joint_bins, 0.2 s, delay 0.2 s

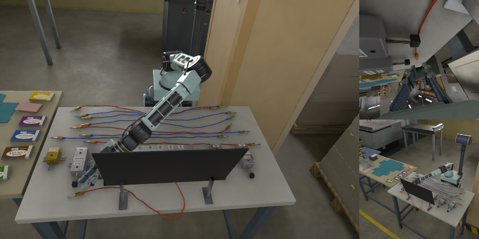R joints -16 63 -57 84 10 13 -129, 678 -380 996, 37 -73 -57, 89 45 0, 22. Torso joints 372. Base. Camera 1203 -153 1809, -72 14 -68, 11 99 9

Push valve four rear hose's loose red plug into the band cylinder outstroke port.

130 136 128 124 129 130 135 41 128 128 128 128
